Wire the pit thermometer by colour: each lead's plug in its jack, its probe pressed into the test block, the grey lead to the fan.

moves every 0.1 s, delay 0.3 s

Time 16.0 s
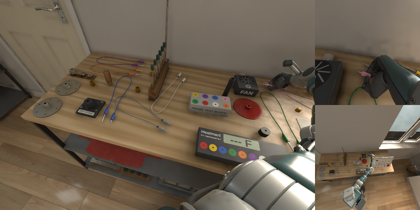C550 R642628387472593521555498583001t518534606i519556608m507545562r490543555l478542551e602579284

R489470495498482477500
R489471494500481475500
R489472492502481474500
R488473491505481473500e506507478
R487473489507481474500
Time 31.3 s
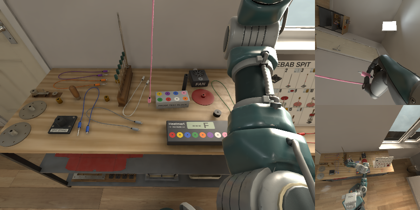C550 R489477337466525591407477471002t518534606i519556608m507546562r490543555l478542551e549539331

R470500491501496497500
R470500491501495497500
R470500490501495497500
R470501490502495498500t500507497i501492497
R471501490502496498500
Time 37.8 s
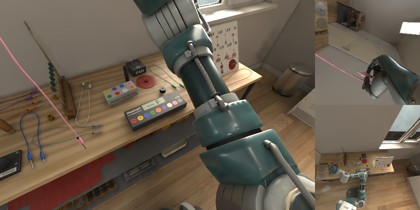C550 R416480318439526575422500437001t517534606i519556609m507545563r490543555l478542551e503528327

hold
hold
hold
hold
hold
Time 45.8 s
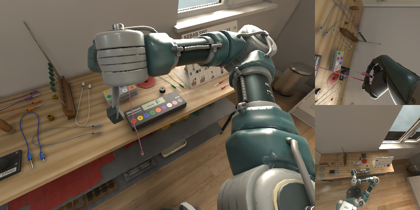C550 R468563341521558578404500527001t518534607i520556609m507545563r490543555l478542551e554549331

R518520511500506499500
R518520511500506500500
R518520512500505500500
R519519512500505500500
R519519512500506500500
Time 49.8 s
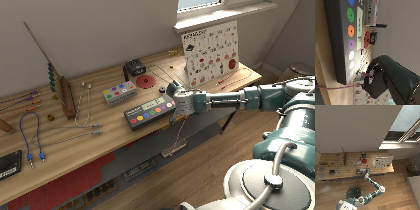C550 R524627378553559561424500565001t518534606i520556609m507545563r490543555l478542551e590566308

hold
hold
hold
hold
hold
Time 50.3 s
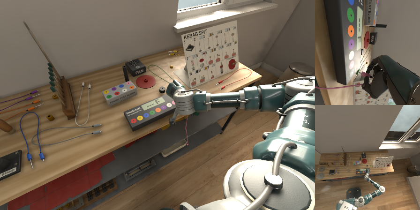C550 R524627378553559561424500565001t518534606i520556609m507545563r490543555l478542551e590566308

hold
hold
hold
hold
hold
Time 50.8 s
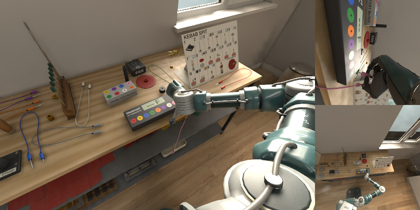C550 R524627378553559561424500565001t518534606i520556609m507545563r490543555l478542551e590566308

hold
hold
hold
hold
hold
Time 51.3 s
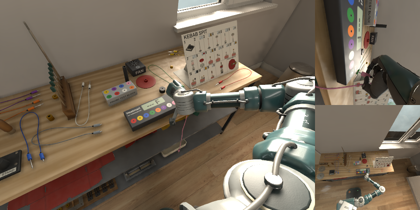C550 R524627378553559561424500565001t518534606i520556609m507545563r490543555l478542551e590566308

hold
hold
hold
hold
hold
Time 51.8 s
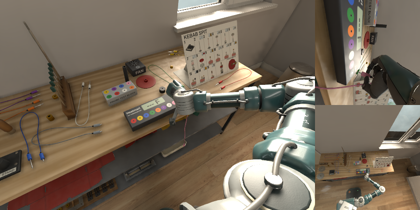C550 R524627378553559561424500565001t518534606i520556609m507545563r490543555l478542551e590566308

hold
hold
hold
hold
hold
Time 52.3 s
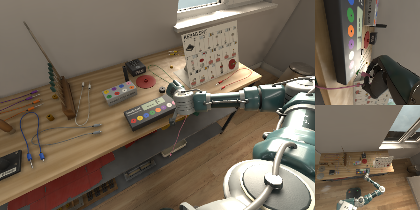C550 R524627378553559561424500565001t518534606i520556609m507545563r490543555l478542551e590566308

hold
hold
hold
hold
hold
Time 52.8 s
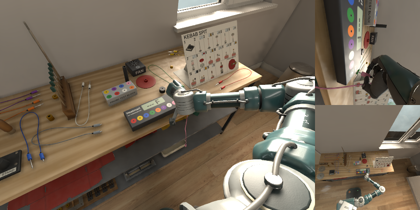C550 R524627378553559561424500565001t518534606i520556609m507545563r490543555l478542551e590566308

hold
hold
hold
hold
hold
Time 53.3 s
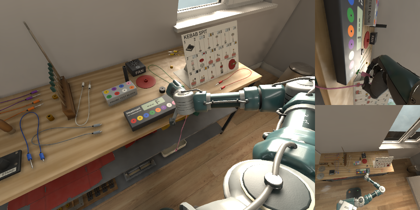C550 R524627378553559561424500565001t518534606i520556609m507545563r490543555l478542551e590566308

hold
hold
hold
R499497498500501500500
R498495496499502501500
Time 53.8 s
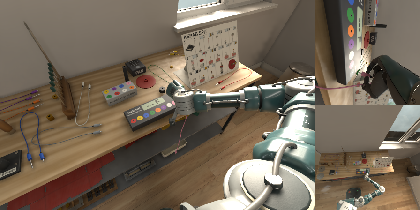C550 R524627378553559561424500565001t518534606i520556609m507545563r490543555l478542551e590566308

R496491493498503502500
R495488491496504503500e498495502
R494484488495505504500e499492502
R492482485495506506500
R491478483494506507500
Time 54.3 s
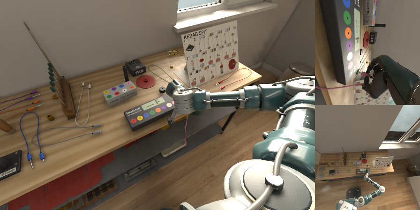C550 R523625376553561558426500568001t518534606i520556609m507545563r490543555l478542551e590566308

R490474482493506507500
R489469481492505508500t501509495
R487466479492503508500t501508496
R485461477492502509500t501509495
R484458476491501510500t501508496
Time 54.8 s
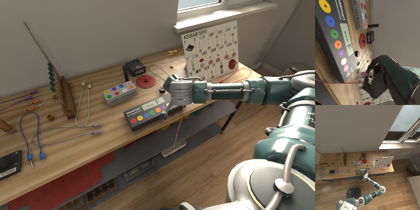C550 R519615369551573546433500574001t518534606i520556609m507545563r490543555l478542551e590562308

R483454475490499511500t501509495
R482451474489498512500t502511495i501490494
R481448473489496512500t502512494i501488493
R481448474489494511500t502514493i501487492
R484456479491493508500t502515492i501486491
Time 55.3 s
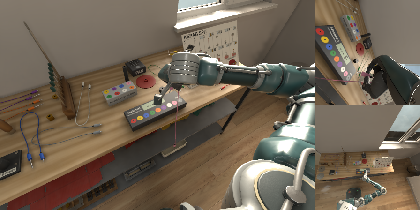C550 R511595357538586533434500575001t518534606i520556609m507545563r490543555l478542551e591558308

R488466484493493506500t502517490i500484490
R490472488495494505500
R490472489495494504500i502485490
R490472488496493503500e497491503
R490472489497492503500t502512493i502489493m500500499e495492504
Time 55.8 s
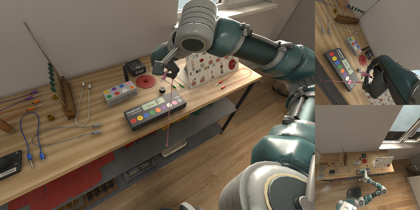C550 R502573346520595522426500567000t517535607i519556609m507545563r490543555l478542551e589553310

R490472489497492503500t502508496i502493496e493492505
R489471489497491502500
R486461486498488501500
R483451483499484500500t501508496
R480444482501482499500
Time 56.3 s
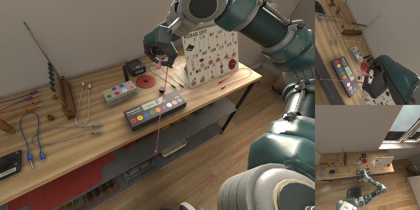C550 R498560342513597519418500558001t518535607i519556609m507545562r490543555l478542551e586550313

R480444482503482499500
R480444482507482498500t501510495i500491494m500500501e468471513
R481444483510482498500t501511494i500489493e468468509
R480444483513481497500t501513493i501488492e468467506
R480445484514481498500t502514492i503487492
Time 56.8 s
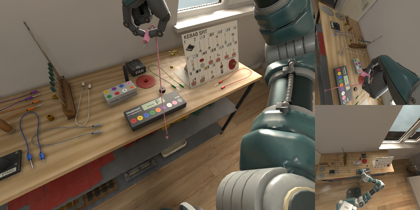C550 R488533333508596525405500530001t518534607i520556609m507545562r490543555l478542551e569538323

R478448484516482499500t502516491i503485491
R476451485518483500500i502484490
R473456485519484501500i503485490
R470460486519485502500
R467465486518486503500
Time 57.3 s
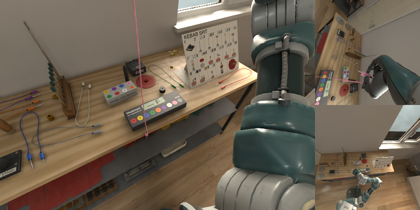C550 R478508328501588547400500501001t518535607i519556609m507545563r490543555l478542551e556524325

R465469486516487503500
R462474486514488503500e477486496
R459478485512489504500e476487496
R455483485510490504500e473490496
R452488485508491503500e470492496
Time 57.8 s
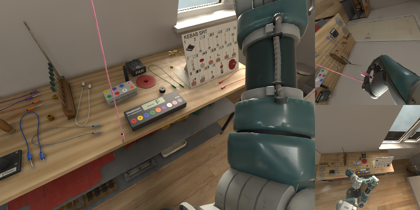C550 R462489323484570569403501476001t518535607i518556609m507545563r490543555l478542551e542513323

R450493486506492502500
R449497485504493502500
R450502486503495502500
R452507487501496501500
R456511488501496500500
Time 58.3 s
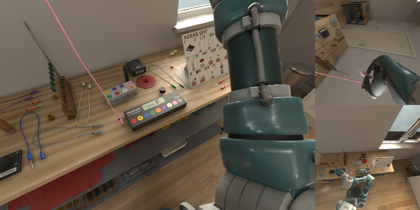C550 R438482317469559575408501461001t518535607i518556609m507545563r490543555l478542551e527507321

R460512489500497500500
R464512490500497501500
R468512491
R472512492501498501500e485504497
R476512493501498500500t501516491
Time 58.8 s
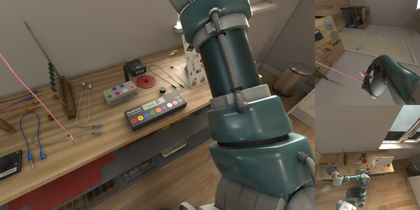C550 R416486311464558573410501455001t518535607i518556609m507545563r490543555l478542551e511507318

R482511494t500512493i503488492m500500499
R485511495500499500500t499508496i501492495
R490510496500499500500i502492495
R493510496
R497509497
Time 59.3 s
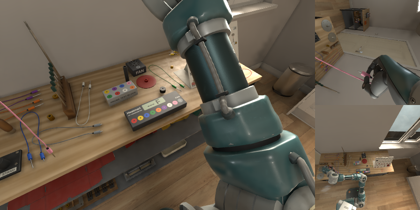C550 R403493309461557572412501453001t518535607i518556609m507545562r490543555l478542551e502509317

R499508498
R501505499
R500504499
R500502498
hold
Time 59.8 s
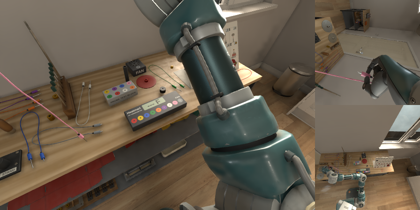C550 R401497308461557572412501452001t517534607i519556609m507545562r490543555l478542551e501511318

hold
hold
hold
hold
R499500497
